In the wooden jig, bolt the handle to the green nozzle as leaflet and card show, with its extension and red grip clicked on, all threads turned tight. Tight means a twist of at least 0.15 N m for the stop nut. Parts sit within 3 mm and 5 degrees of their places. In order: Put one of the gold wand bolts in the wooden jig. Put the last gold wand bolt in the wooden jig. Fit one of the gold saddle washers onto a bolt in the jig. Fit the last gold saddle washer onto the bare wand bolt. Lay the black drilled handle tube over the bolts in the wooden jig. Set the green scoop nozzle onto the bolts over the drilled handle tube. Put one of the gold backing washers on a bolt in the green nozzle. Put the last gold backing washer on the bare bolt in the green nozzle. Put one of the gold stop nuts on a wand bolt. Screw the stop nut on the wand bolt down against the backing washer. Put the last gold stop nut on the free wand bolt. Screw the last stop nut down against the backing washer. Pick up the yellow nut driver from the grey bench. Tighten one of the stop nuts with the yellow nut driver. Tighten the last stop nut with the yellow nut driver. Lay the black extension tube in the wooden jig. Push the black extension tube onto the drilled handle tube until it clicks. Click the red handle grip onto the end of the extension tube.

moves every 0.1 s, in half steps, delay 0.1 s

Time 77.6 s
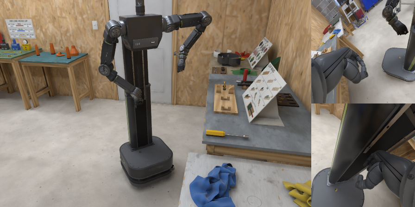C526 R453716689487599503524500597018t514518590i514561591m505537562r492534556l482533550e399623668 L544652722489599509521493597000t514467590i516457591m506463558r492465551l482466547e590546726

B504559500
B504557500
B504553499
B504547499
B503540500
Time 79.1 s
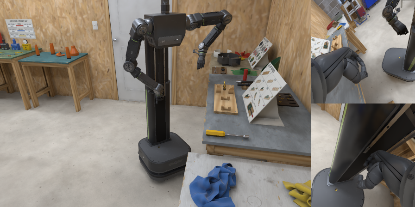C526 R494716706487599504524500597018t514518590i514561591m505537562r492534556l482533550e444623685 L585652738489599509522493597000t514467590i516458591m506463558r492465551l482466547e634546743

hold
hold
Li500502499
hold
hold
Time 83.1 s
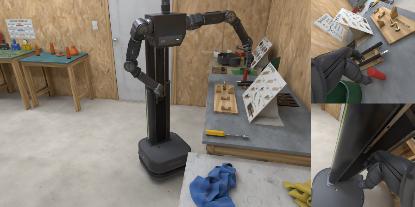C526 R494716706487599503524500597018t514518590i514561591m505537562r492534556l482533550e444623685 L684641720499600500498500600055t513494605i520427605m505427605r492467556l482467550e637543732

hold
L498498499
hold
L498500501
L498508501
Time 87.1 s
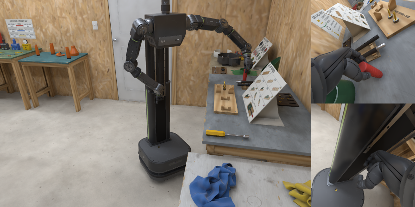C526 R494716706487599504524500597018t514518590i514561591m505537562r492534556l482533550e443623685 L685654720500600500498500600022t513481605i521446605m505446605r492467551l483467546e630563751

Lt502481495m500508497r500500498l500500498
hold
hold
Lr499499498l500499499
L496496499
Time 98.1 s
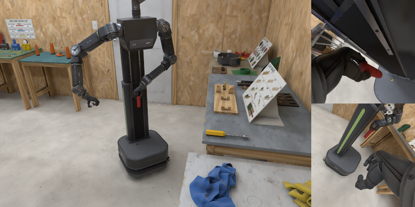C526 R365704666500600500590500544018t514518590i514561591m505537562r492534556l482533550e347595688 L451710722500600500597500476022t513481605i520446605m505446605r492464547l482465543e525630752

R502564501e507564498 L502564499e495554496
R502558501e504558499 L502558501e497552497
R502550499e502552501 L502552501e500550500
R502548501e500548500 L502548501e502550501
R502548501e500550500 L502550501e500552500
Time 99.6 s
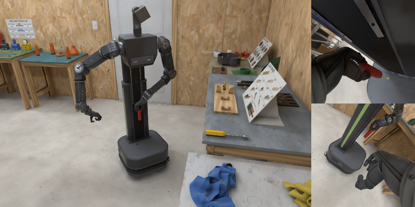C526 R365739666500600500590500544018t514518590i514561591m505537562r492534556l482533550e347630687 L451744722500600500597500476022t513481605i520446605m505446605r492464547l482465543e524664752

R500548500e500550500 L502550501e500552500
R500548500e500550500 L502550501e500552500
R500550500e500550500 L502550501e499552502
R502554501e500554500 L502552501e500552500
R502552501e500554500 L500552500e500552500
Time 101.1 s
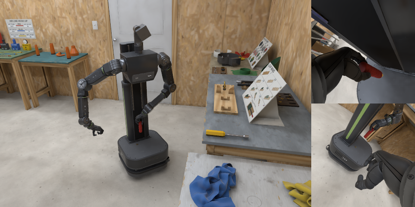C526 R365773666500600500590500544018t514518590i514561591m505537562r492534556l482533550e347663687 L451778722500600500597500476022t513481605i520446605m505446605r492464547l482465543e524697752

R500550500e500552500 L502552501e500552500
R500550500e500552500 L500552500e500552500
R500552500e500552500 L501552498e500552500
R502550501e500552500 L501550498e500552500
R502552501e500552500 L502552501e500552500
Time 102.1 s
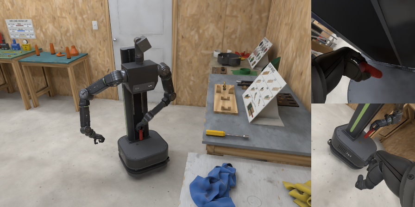C526 R365793666500600500590500544018t514518590i514561591m505537562r492534556l482533550e347684688 L451799722500600500597500476022t513481605i520446605m505446605r492464547l482465543e525720752

Le500514500
R500506500
hold
hold
hold
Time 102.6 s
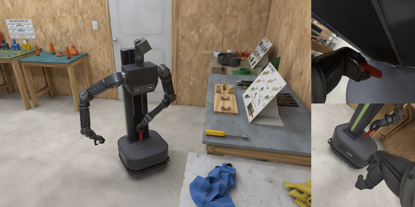C526 R365796666500600500590500544018t514518590i514561591m505537562r492534556l482533550e346687688 L451801722500600500597500476022t513481605i520446605m505446605r492464547l482465543e525723752

R502502501
R502506501e502508501 Le501506502
R502514501e500516500 Le505512506
R500522500e500524500 Le506520508
R500530500e500532500 Le509526511
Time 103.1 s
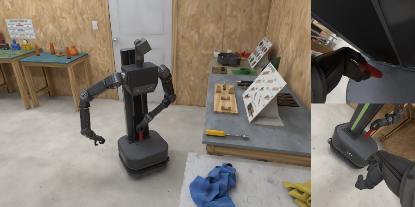C526 R365797666500600500590500544018t514518590i514561591m505537562r492534556l482533550e346688688 L451801722500600500597500476022t513481605i520446605m505446605r492464547l482465543e525724753

R500538500e500538500 Le511532512
R502544501e500544500 Le511538514
R502546501e500548500 Le511542514
R502548501e500550500 Le511544514
R500548500e500550500 Le511544512
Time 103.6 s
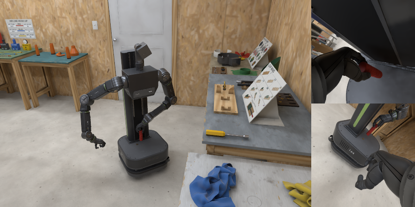C526 R365806666500600500590500544018t514518590i514561591m505537562r492534556l482533550e347697688 L451801722500600500597500476022t513481605i520446605m505446605r492464547l482465543e527731755

R500546500e500548500 Le509542511
R500544500e500544500 Le506540508
R500538500e500540500 Le504534507
R502532501e500532500 Le505528506
R502522501e500524500 L502502501
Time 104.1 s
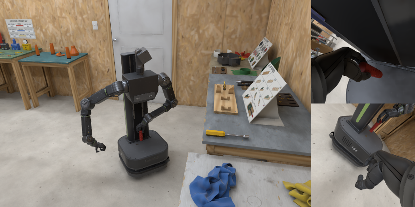C526 R365816666500600500590500544018t514518590i514561591m505537562r492534556l482533550e346707688 L451801722500600500597500476022t513481605i520446605m505446605r492464547l482465543e529740757

R502514501e500516500
hold
hold
L500500500
hold
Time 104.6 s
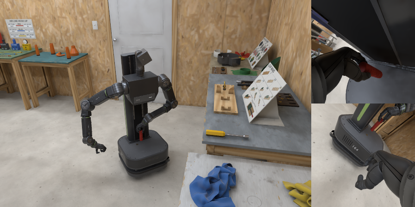C526 R365818666500600500590500544018t514518590i514561591m505537562r492534556l482533550e346710688 L451801722500600500597500476022t513481605i520446605m505446605r492464547l482465543e529742758

hold
L498514501
L495526503
L494536505
L494538507
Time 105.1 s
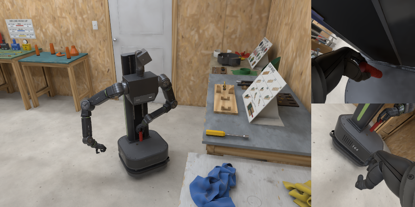C526 R365818666500600500590500544018t514518590i514561591m505537562r492534556l482533550e346710688 L450804722500600500597500476022t513481605i520446605m505446605r492464547l482465543e529743758

L494540507
L494538507
L494526505
hold
hold
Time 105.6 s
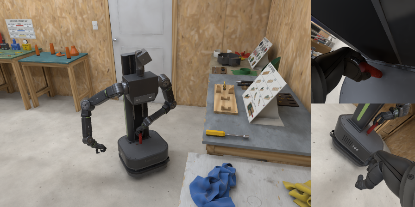C526 R365818666500600500590500544018t514518590i514561591m505537562r492534556l482533550e346710688 L449811723500600500597500476022t513481605i520446605m505446605r492464547l482465543e526744757

L502500501
hold
hold
L502502501
L502506501
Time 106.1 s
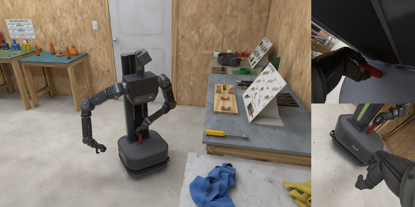C526 R365818666500600500590500544018t514518590i514561591m505537562r492534556l482533550e346710688 L449812723500600500597500476022t513481605i520446605m505446605r492464547l482465543e526744757

L502508501499500502500
L501510498t503481495m500509496
L502500501500500500500
L502498501
L502498501
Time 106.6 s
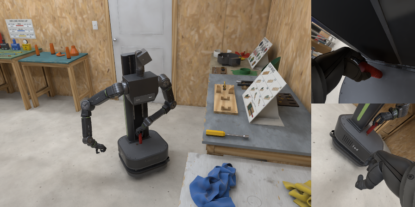C526 R365818666500600500590500544018t514518590i514561591m505537562r492534556l482533550e346710688 L449812723500600500597500476022t513481605i520446605m505447605r492464547l482465543e526744757

hold
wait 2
L497500495499500502500
L492498491
L486498490
L482498489
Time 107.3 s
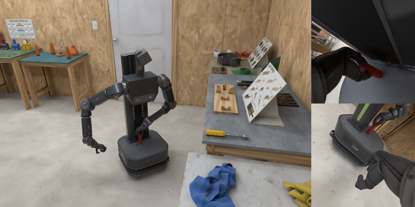C526 R365818666500600500590500544018t514518590i514561591m505537562r492534556l482533550e346710688 L449812723500600500597500476022t514481605i520446605m505447605r492464547l482465543e526744757

L481500488
L481500486
L479500486
L479498486
L479498488
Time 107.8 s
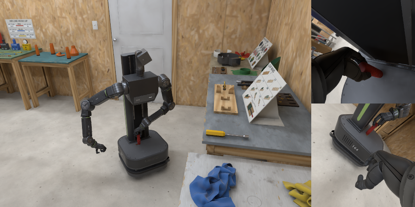C526 R365818666500600500590500544018t514518590i514561591m505537562r492534556l482533550e346710688 L444812720500600500597500476022t514481605i520446605m505447605r492464547l482465543e522746755

L481498488t501481495
L481500488
L481500488
L486500492
hold
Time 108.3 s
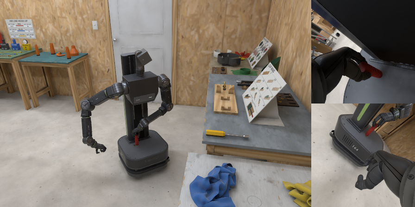C526 R365818666500600500590500544018t514518590i514561591m505537562r492534556l482533550e346710688 L440812717500600500597500476022t514481605i520446605m505447605r492464547l482465543e517747752

hold
hold
L493498496
L484498489500498500500
L479498486500496500500
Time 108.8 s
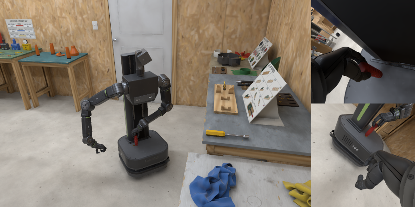C526 R365818666500600500590500544018t514518590i514561591m505537562r492534556l482533550e346710688 L439812717500600500597500476022t514481605i520446605m505447605r492464547l482465543e516747752

L477500485500494500500
L475500484500494500500
L475500484t500481495m500508497
L475498484499496502500
L477498485500494500500
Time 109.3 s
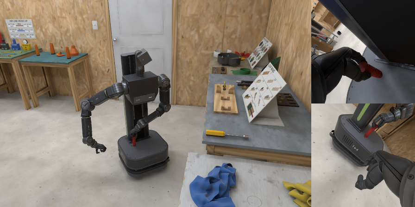C526 R365818666500600500590500544018t514518590i514561591m505537562r492534556l482533550e346710688 L433812713500600500598500479022t513481605i520446605m505446605r492464547l482465543e511748750

L475498484
L475498484498494499500
L475498484
L477498487500496500500
L484498489500496500500
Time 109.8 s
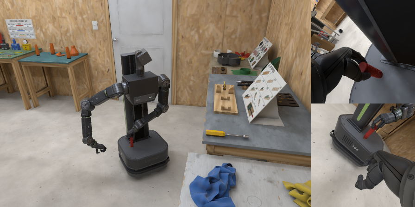C526 R365818666500600500590500544018t514518590i514561591m505537562r492534556l482533550e346710688 L428812710500600500599500483022t512481605i520446605m506446605r492464547l482465543e506748748

hold
hold
L500500500
hold
Lt503481495
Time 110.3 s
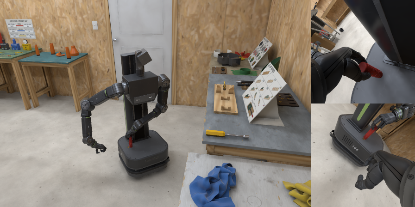C526 R365818666500600500590500544018t514518590i514561591m505537562r492534556l482533550e346710688 L426812709500600500599500485022t512481605i520446605m506446605r492464547l482465543e504749748

hold
hold
hold
L495500503
L488500505500496500500
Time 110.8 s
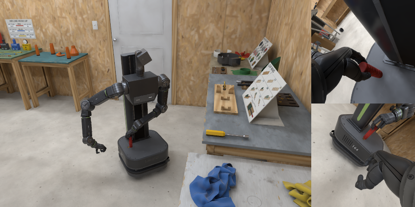C526 R365818666500600500590500544018t514518590i514561591m505537562r492534556l482533550e346710688 L426812709500600500599500485023t513481605i520446605m506446605r492464547l482465543e504749748

L481500501500494500500e487500496
L477500493500492500500
L475500484499490502500
L473498484501490502500
L474498482500490500500e479500486
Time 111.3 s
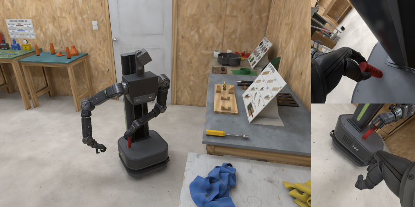C526 R365818666500600500590500544018t514518590i514561591m505537562r492534556l482533550e346710688 L422812708500600500599500489023t513481605i520446605m506446605r492464547l482465543e501748747

L474498482500490500500e486502477
L474500482500490500500e493506467
L475500484500490500500e501506461
L482500489e503506470
hold
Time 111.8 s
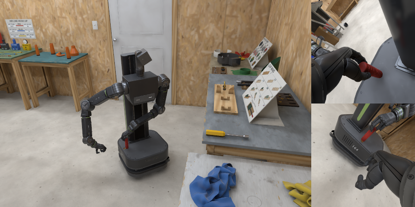C526 R365818666500600500590500544018t514518590i514561591m505537562r492534556l482533550e346710688 L416812705500600500600500496023t513481605i520446605m506446605r492464547l482465543e498749742

hold
hold
hold
L498498501e502500494
L495498503501498502500e503500488
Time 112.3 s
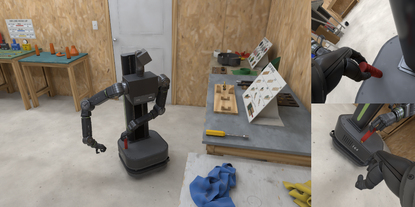C526 R365818666500600500590500544018t514518590i514561591m505537562r492534556l482533550e346710688 L415812704500600500600500498023t513481605i520446605m506446605r492464547l482465543e498749740

L490498499e501502484
L489500495e497502482
L486498492500498500500e493502481
L486498490e490500483
L484498489500496500500e488498484
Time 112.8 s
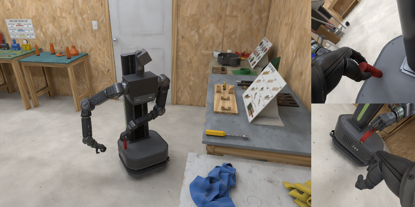C526 R365818666500600500590500544018t514518590i514561591m505537562r492534556l482533550e346710688 L413812703500600500600500499023t513481605i520446605m506446605r492464547l482465543e498750737

L484498489e488498484
L486498490e490498485
L486500490500498500500e490500485
L486500490e488500484
L486498492499498502500e490498485
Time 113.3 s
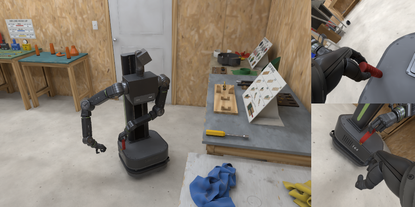C526 R365818666500600500590500544018t514518590i514561591m505537562r492534556l482533550e346710688 L410812701500600500600500501023t513481605i520446605m506446605r492464547l482465543e496749733

L489498495
L495498496
hold
hold
hold
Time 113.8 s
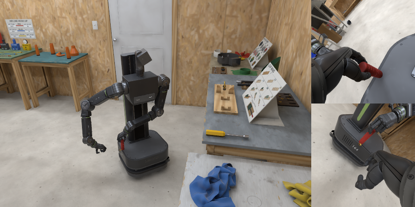C526 R365818666500600500590500544018t514518590i514561591m505537562r492534556l482533550e347710688 L407812700499600500600501502023t513481605i520446605m506446605r492464547l482465543e494749731

hold
L496500499
L493500496499500502500e500502487
L489498495499500504500e501502482
L491500495e504502478
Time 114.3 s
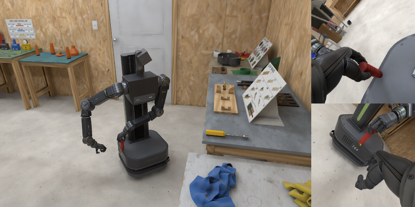C526 R365818666500600500590500544018t514518590i514561591m505537562r492534556l482533550e346710688 L407812700499600500600501502023t513481605i520446605m506446605r492464547l482465543e494749731

L488498497497500503500e498498485
L489500495497498503500
L489498495
L489500495499500504500
L489498495498500506500
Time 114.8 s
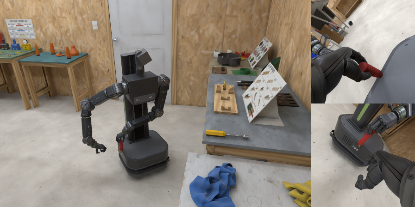C526 R365818666500600500590500544018t514518590i514561591m505537562r492534556l482533550e346710688 L404812698497600498600503502023t513481605i520446605m506446605r492464547l482465543e494749728

L491500495
L495500496499500504500
hold
hold
L500498500
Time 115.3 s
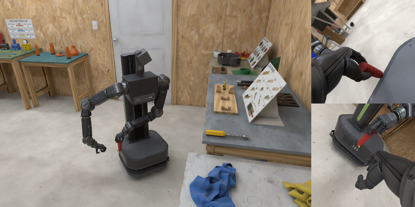C526 R365818666500600500590500544018t514518590i514561591m505537562r492534556l482533550e346710688 L402812697494600498600506502023t513481605i520446605m506446605r492464547l482465543e493749727

hold
hold
hold
hold
hold
L507494504497498503500
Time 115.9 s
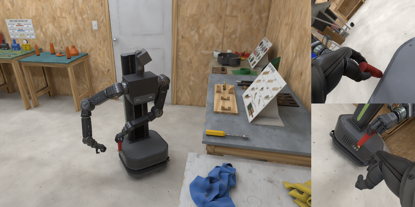C526 R365818666500600500590500544018t514518590i514561591m505537562r492534556l482533550e346710688 L402812697494600498600506502023t513481605i520446605m506446605r492464547l482465543e493749727

L514490508496496507500
L514490508
hold
hold
hold
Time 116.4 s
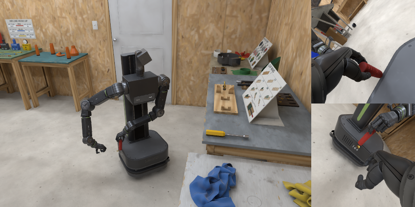C526 R365818666500600500590500544018t514518590i514561591m505537562r492534556l482533550e346710688 L404810698491599496599509504023t513481605i520446605m506446605r492464547l482465543e496750730

hold
R500502500 L500498500
R500510500e500512500 Le502512499
R502520501e500522500 Lt503481495m499509496e506524502
R502530501e498532499 Le507534504
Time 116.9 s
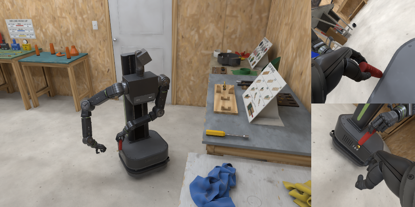C526 R365819666500600500590500544018t514518590i514561591m505537562r492534556l482533550e347711688 L404810698491599496599509504023t513481605i520446605m506446605r492464547l482465543e496750730

R500536500e500538500 L501496498e512542493
R500542500e500544500 Le520546473
R500546500e500548500 Le528550454
R502546501e500548500 Le528550446
R502546501e500548500 L501500502e523546448
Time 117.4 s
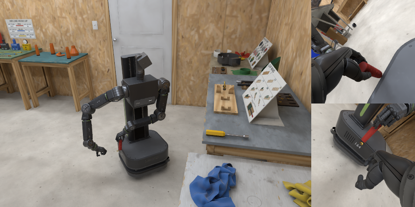C526 R365827666500600500590500544018t514518590i514561591m505537562r492534556l482533550e347719688 L404810698491599495599509504022t514481605i520446605m505447605r492464547l482465543e499759726

R500544500e500546500 Lt500481495e519542458
R500538500e500542500 Le512538466
R500532500e500534500 L500502500e507532475
R500522500e500524500 Le503522484
R500514500
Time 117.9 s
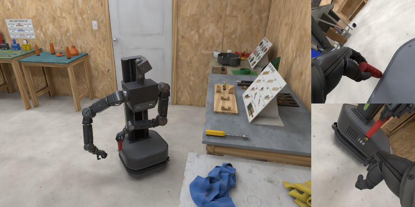C526 R365836666500600500590500544018t514518590i514561591m505537562r492534556l482533550e346728688 L404810698491599495599509504022t513481605i520446605m505447605r492464547l482465543e503768718

hold
R502502501
hold
hold
L502504499
